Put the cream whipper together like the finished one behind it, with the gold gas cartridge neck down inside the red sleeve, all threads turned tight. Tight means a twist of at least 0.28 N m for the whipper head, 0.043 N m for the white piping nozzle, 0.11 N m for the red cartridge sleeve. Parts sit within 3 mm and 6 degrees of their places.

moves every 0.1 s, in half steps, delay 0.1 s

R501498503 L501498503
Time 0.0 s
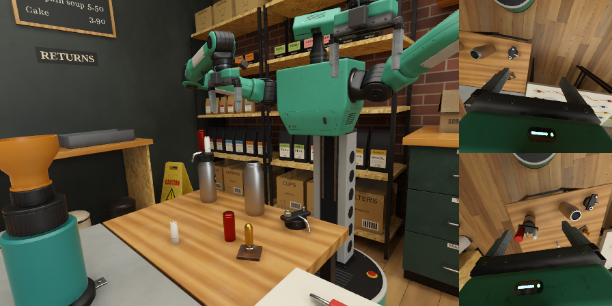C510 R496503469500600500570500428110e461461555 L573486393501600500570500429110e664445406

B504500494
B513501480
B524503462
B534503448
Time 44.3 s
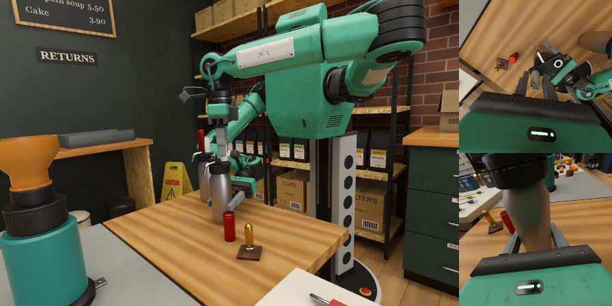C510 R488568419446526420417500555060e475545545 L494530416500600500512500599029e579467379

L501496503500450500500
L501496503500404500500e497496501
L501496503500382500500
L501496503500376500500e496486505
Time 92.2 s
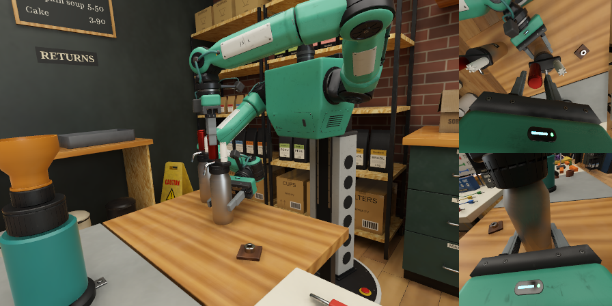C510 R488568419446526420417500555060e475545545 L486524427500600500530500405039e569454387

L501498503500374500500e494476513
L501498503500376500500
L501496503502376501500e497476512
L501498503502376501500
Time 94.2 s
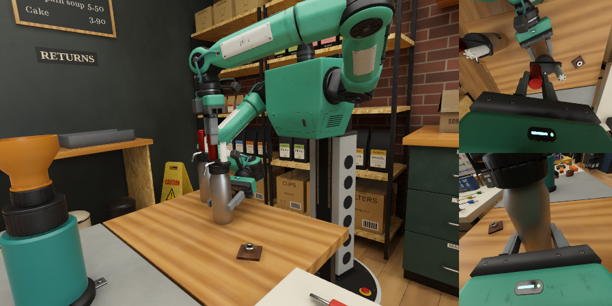C510 R488568419446526420417500555060e475545545 L486525427500600501530501405027e569454387

L501498503497624501500e495520496
L500498500497624501500
L500498500497626501500e495516498
L500498500497626501500
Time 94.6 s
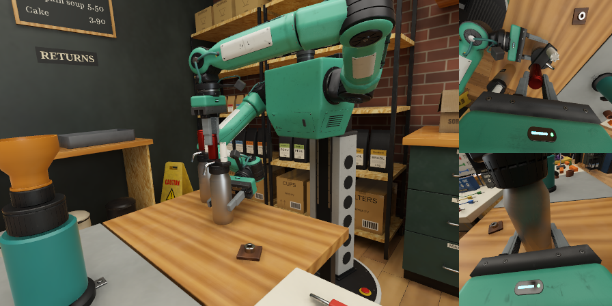C510 R488568419446526420417500555060e475545545 L486525427501600501444501417027e569459386

L501498503497626503500e496512498
L501498503497626503500
L499498502497626503500
L500498500498624504500e496514498
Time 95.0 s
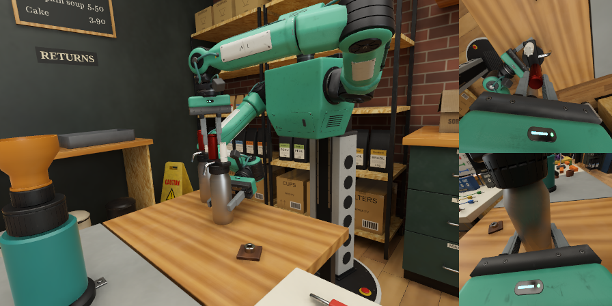C510 R488568419446526420417500555060e475545545 L486525427501600501400501492027e569462385

L499498502498626504500
L499498502498622504500
L499498502498612504500e496514498
L499498502499582502500
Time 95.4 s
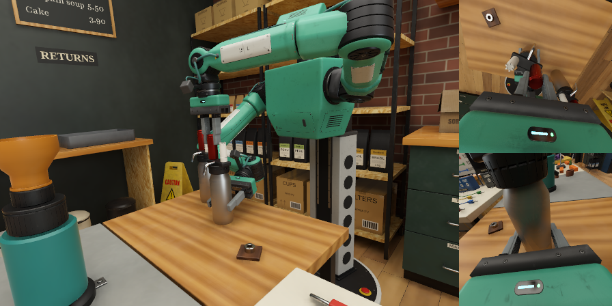C510 R488568419446526420417500556060e475545545 L486525427501600500431500572027e568465384

L502498505499542502500
L502498505500514500500
hold
L501498503
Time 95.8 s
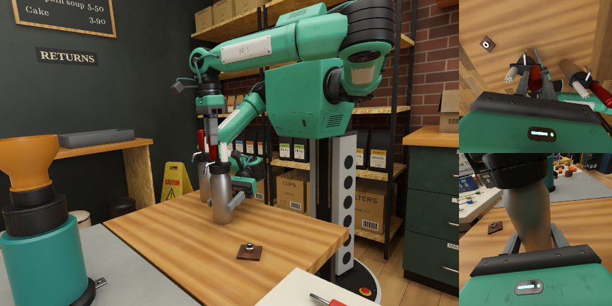C510 R488568419445526420417499556060e475545545 L486525427500600500461500592027e569466384

R501498503501498498540 L501498503500502500517
hold
hold
R499498502498498499500
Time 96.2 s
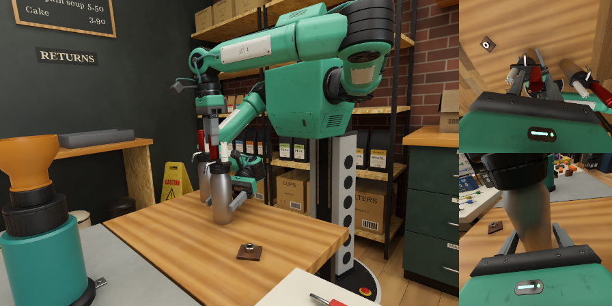C510 R488568419446526420417500556083e475545545 L486525427500600500461500592044e568466384

hold
R501498503
R506496507 L503488503
R512492517 L503470503
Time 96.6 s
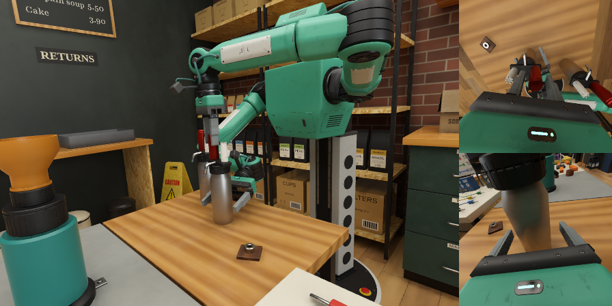C510 R488568419447526420417500555100e475545545 L486525427500600500462500592044e568466384

R524486535 L508440506
R538480557 L517408510e510456507
R545478571 L544406520
R548476574e491506535 L578428531
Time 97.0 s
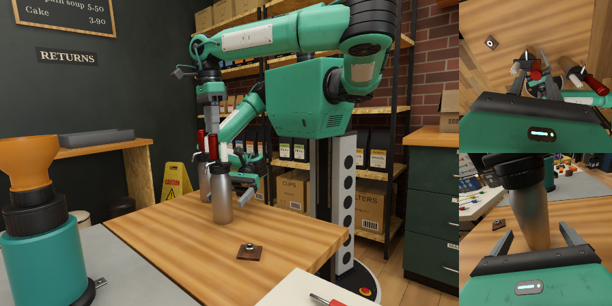C510 R492566425447526419417500555100e474546549 L488514427500600500461500592044e570461385

R542478563 L590458534
R530484544 L572474526
R515492524 L541486516
R504496511 L516496507
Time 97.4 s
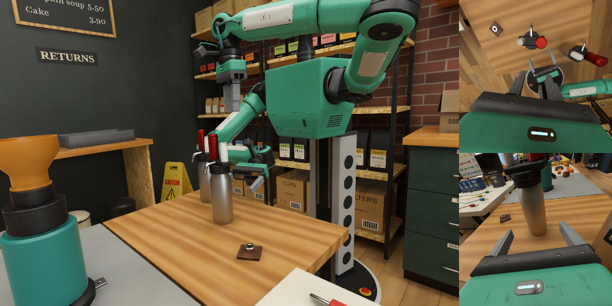C510 R501562438447526419417500555100e473547555 L503503433499600500461500592044e580456382

hold
hold
hold
hold
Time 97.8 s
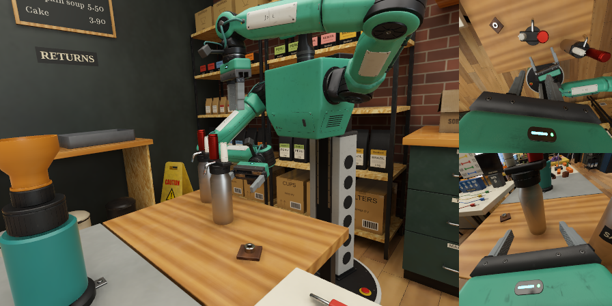C510 R501562439447526420417500555100e473548556 L505502433500600500461500592044e581456382

hold
hold
hold
hold
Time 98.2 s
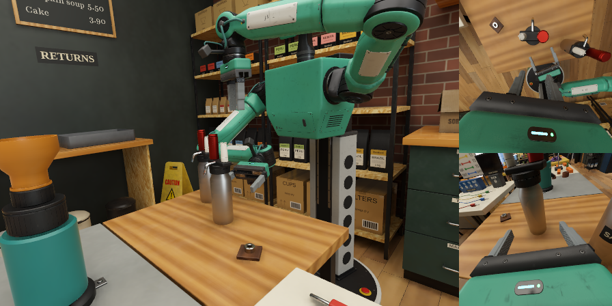C510 R501562439447526420417500555100e473548556 L505502434500600500461500592044e581456382

hold
hold
hold
hold
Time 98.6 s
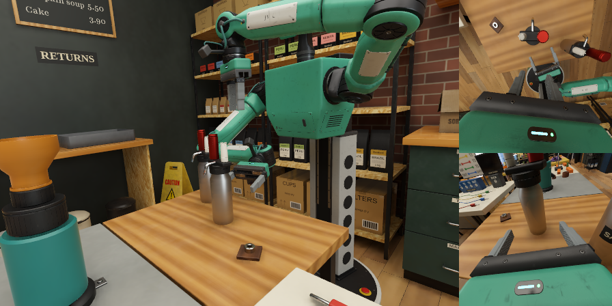C510 R501562439447526420417500555100e473548556 L505502433500600500461500592044e581456382

done
